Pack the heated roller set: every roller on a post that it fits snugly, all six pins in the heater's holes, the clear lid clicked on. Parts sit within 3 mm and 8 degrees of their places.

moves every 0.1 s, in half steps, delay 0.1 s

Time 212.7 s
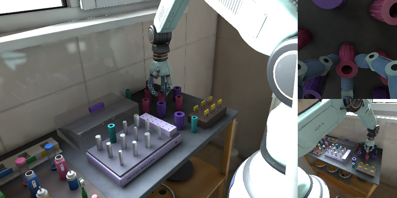C528 R508611482499600501427499569024t500479645i517510645m483509645e534494416

R487418469
R474422446
R461440425
R456462412
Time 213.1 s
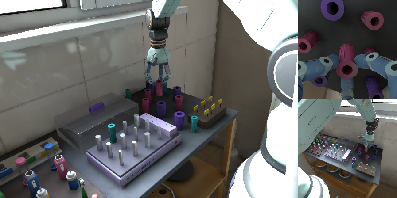C528 R504595473499600501428499569024t500480645i517510645m484509645e534480406

R453478406
R452486402
R452488402
R452488402
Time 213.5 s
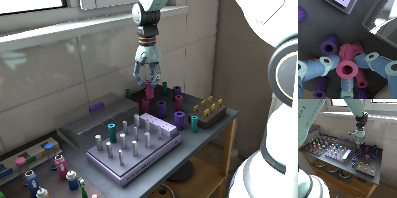C528 R494590452499600501428499569024t500480645i517510645m484509645e530470394

R452488402
R452488405
R452488405
R453488406
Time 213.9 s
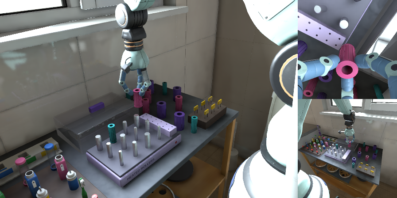C528 R483588430499600501427499569024t500480645i517510645m484509645e527464383

R457490414
R473506442
R486520470
R495518491
